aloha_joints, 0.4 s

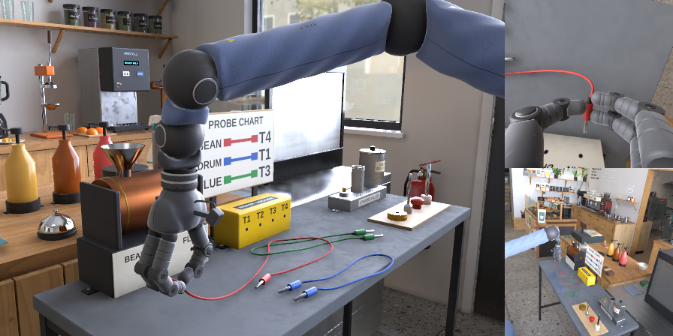R joints 114 3 -109 92 -70 21 74, 739 177 46, 4 2 -100, -27 96 1, 6, tips 0 -15 158, 15 13 160, -15 13 160. Torso joints 567. Base. Camera 87 552 397, 76 -63 -19, -64 -77 1
[1.988, 0.053, -1.902, 1.606, -1.230, 0.364, 1.288, 0.04, 0.000, -0.015, 0.158, 0.015, 0.013, 0.160, -0.015, 0.013, 0.160, 0.567, 0.000, 0.000, 0.000]

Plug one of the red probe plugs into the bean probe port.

[1.979, 0.047, -1.904, 1.598, -1.229, 0.359, 1.295, 0.00, 0.000, -0.013, 0.157, 0.015, 0.010, 0.159, -0.015, 0.011, 0.159, 0.567, 0.000, 0.000, 0.000]
